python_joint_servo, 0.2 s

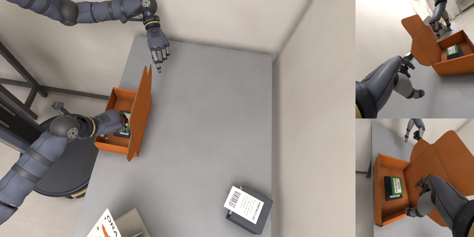R joints 53 37 -78 110 39 -52 23, 488 -28 935, 11 0 -99, 61 79 7, 47, tips 15 5 124, 15 89 125, 6 44 74, -10 40 66, -21 39 60. L joints 23 25 5 72 84 -81 -75, 570 267 934, 18 -42 -89, -41 78 -46, 47, tips 15 -4 124, 15 -89 126, 6 -43 74, -10 -40 66, -21 -39 60. Torso joints 800. Base. Camera 739 -309 1732, -5 41 -91, 98 18 2
right.servo_j([0.918, 0.638, -1.355, 1.913, 0.686, -0.912, 0.398])
right.gripper.move(0.047)
right.move_thumb(0.015, 0.005, 0.124)
right.move_index(0.015, 0.089, 0.125)
right.move_middle(0.006, 0.044, 0.074)
right.move_ring(-0.010, 0.040, 0.066)
right.move_little(-0.021, 0.039, 0.060)
left.servo_j([0.394, 0.442, 0.084, 1.259, 1.463, -1.411, -1.301])
left.gripper.move(0.047)
left.move_thumb(0.015, -0.004, 0.124)
left.move_index(0.015, -0.089, 0.126)
left.move_middle(0.006, -0.043, 0.074)
left.move_ring(-0.010, -0.040, 0.066)
left.move_little(-0.021, -0.039, 0.060)
torso.move(0.800)
base.move(0.000, 0.000, 0.000)

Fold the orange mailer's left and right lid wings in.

right.servo_j([0.970, 0.682, -1.395, 1.858, 0.934, -0.752, 0.136])
right.move_ring(-0.010, 0.041, 0.066)
left.servo_j([0.498, 0.435, 0.052, 1.052, 1.535, -1.524, -1.485])
left.move_index(0.015, -0.088, 0.126)
left.move_middle(0.006, -0.043, 0.073)
left.move_ring(-0.010, -0.040, 0.065)
left.move_little(-0.021, -0.039, 0.059)
